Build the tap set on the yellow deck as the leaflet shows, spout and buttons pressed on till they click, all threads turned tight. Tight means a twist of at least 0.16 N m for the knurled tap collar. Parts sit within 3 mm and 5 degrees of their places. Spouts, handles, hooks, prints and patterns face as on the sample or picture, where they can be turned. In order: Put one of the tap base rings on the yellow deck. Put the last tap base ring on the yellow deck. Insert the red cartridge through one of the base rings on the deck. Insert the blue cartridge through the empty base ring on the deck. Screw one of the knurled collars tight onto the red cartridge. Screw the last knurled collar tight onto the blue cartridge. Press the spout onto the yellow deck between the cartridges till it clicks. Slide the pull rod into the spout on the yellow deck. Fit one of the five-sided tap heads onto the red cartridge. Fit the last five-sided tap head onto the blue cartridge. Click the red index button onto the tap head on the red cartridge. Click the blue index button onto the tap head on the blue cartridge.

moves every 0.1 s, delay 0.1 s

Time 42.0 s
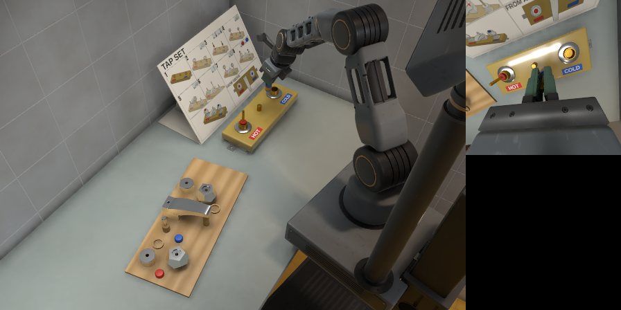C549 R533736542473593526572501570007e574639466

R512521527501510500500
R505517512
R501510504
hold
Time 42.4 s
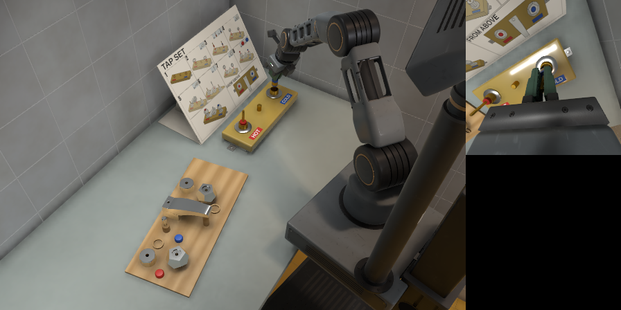C549 R539744555477593530581501558007e574647474

hold
hold
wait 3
R500505500500501500500
R500510500
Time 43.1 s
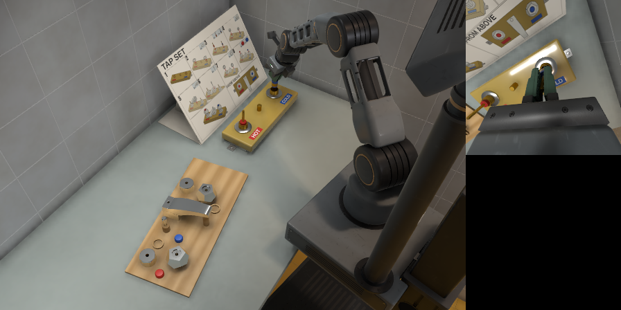C549 R539745555477592531581501558007e574648475

R500512500
R500512500
R500511500
R500512500500500499500
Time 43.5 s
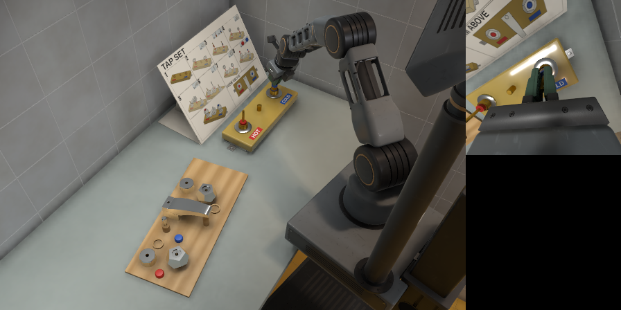C549 R539750555478592531582500558007e573650477

R500515500
R500516501
R500515501
R499513501
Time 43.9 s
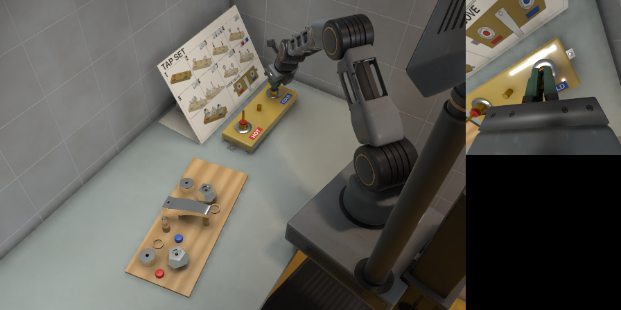C549 R539754555478593531582500558007e572652478

hold
hold
R500509500
R500506500
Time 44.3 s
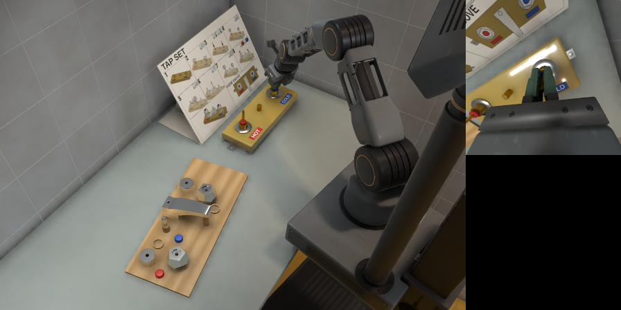C549 R539754555478592531582500558007e572653479

R500502500
R500500500
R500499500
hold
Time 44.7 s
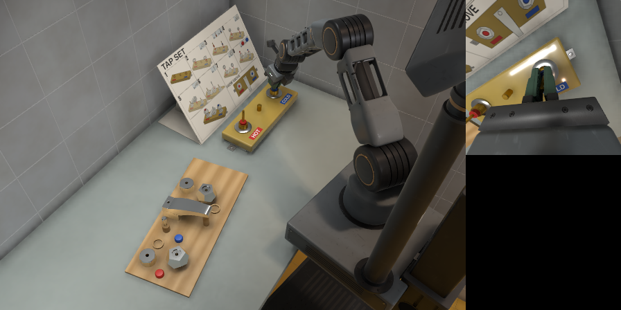C549 R539754555478593531582500558007e573652478

hold
R500499500500500500522
hold
hold
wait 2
